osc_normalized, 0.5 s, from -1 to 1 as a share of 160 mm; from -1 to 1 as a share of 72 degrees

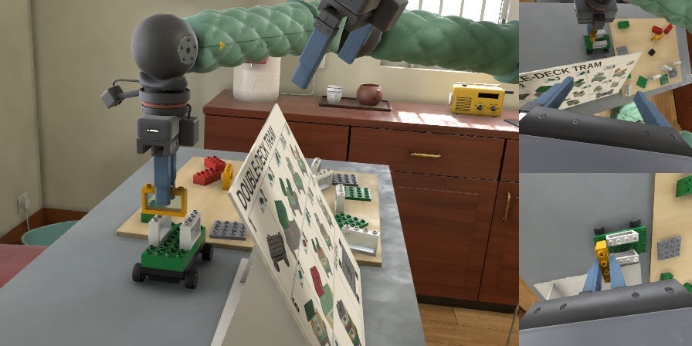R 981 190 141, -1 0 -100, -30 -96 0, 14. L 789 306 348, 26 -43 -87, -67 -73 16, 110. Base. Camera 996 1032 440, -17 -94 -30, -99 16 5

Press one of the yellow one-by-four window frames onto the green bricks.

[0.011, 0.086, -0.252, 0.002, -0.001, -0.023, 0.99, 0.002, -0.007, 0.001, 0.000, 0.000, 0.000, -1.00, 0.000, 0.000, 0.000]
